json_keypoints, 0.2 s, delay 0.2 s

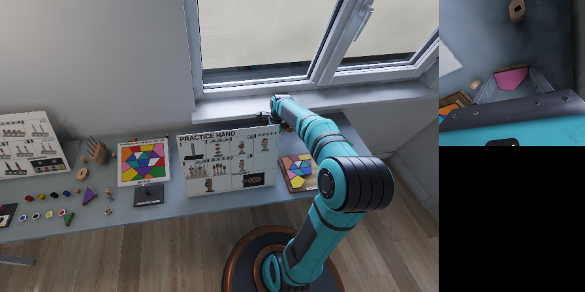R 632 -269 23, 0 0 -100, 88 -47 0, 70. Camera 140 298 898, 51 -26 -82, -45 -89 1
{"arm": {"points": [632.1, -268.9, 143.3, 592.1, -247.9, 23.3, 671.7, -290.5, 23.3]}}

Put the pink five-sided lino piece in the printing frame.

{"arm": {"points": [632.2, -269.0, 159.0, 593.5, -248.8, 39.1, 670.3, -290.0, 39.0]}}
